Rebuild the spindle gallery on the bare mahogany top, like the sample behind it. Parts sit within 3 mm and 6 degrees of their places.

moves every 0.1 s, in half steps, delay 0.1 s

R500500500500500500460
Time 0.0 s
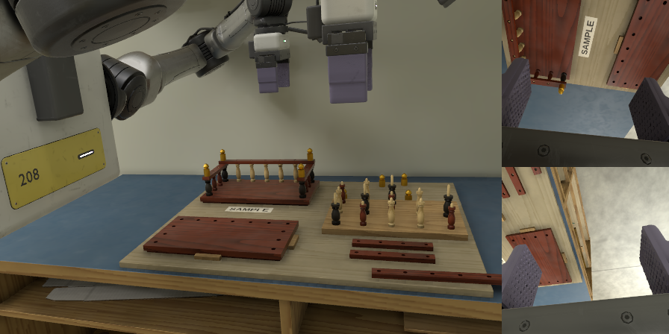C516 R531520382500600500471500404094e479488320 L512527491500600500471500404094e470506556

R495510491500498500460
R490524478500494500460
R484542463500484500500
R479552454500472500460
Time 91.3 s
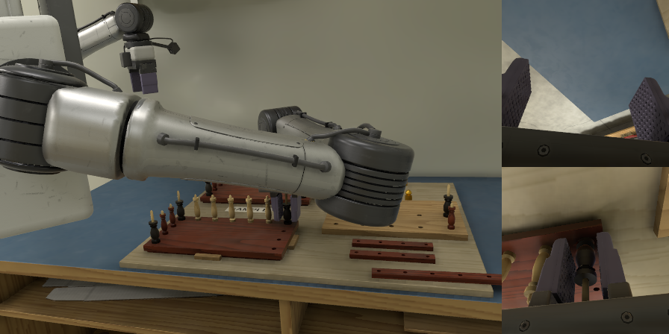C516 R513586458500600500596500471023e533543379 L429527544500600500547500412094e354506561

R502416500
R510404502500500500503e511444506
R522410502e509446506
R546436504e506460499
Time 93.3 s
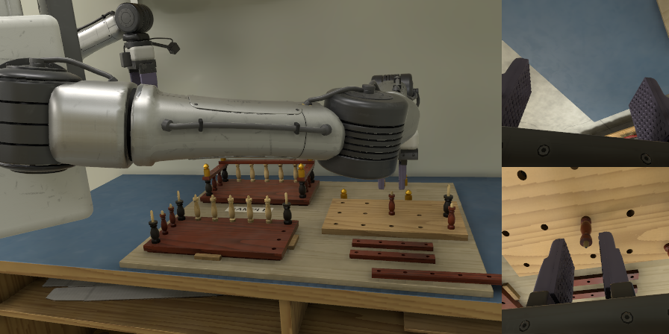C516 R566577462500600500596500471026e534532387 L429527544500600500547500412094e354506561

R500512500
R500526498
R500542498
R500548498
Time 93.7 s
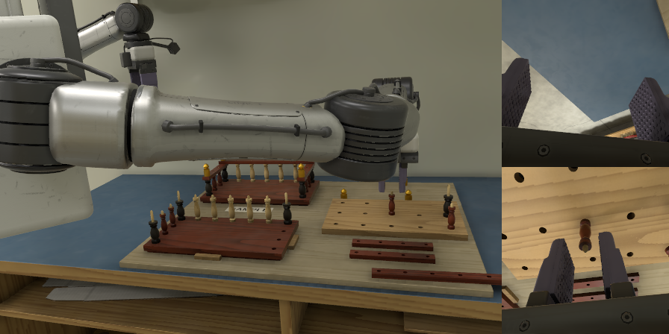C516 R566580462500600500596500471026e534534387 L429527544500600500547500412094e354506561

R500542500
R500528500
R500512500
hold
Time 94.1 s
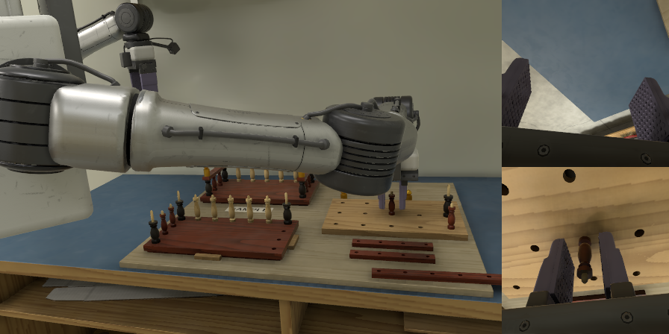C516 R566588462500600500596500471026e533538387 L429527544500600500547500412094e354506561

R500500500
R500500500500500500473
hold
hold
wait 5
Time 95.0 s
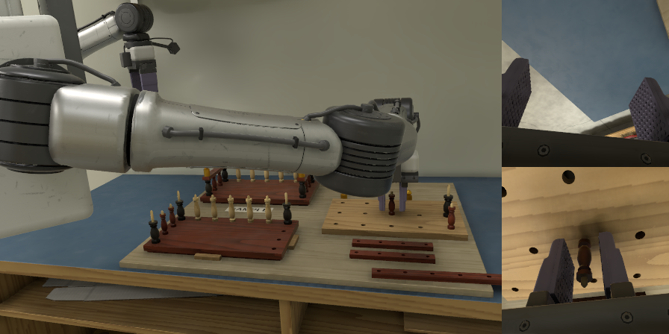C516 R566588462500600500596500471019e533538387 L429527544500600500547500412094e354506561

hold
hold
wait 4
R500488500
R500472500
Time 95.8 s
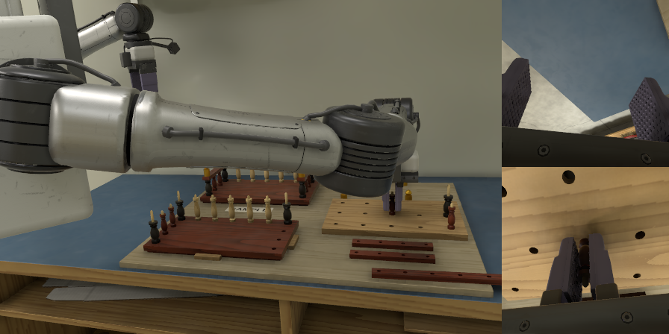C516 R566588462500600500596500471011e533537387 L429527544500600500547500412094e354506561

R498458500
R490454496
R463460492
R436468485e507490461
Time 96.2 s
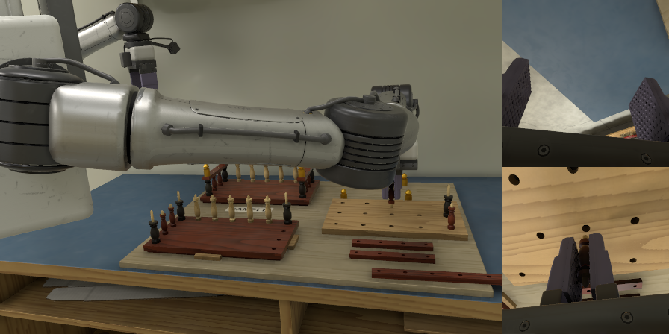C516 R564579461500600500596500471011e534534384 L429527544500600500547500412094e354506561

R414478479e506496454
R405484476e504502454
R398492477e502506464
R398494477e501504470
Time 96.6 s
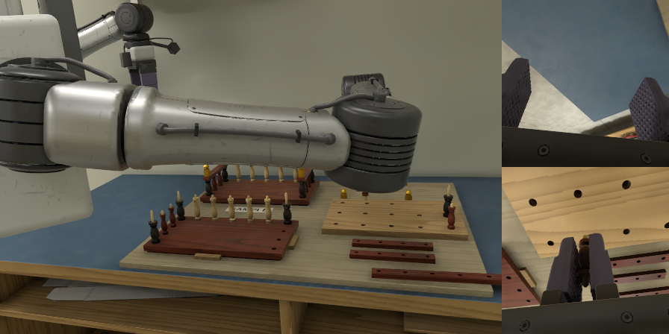C516 R546575457501600500596499471011e535534375 L429527544500600500547500412094e353506561

R396496476
R399498475
R398502477
R402508477
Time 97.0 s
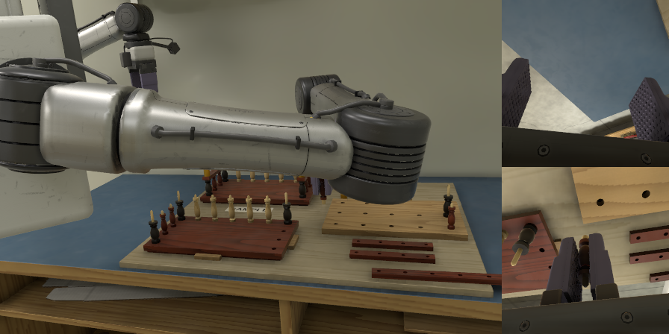C516 R525574452500600500596500471011e535536371 L429527544500600500547500412094e354506561

R420516482
R443526486
R471532493
R490532498
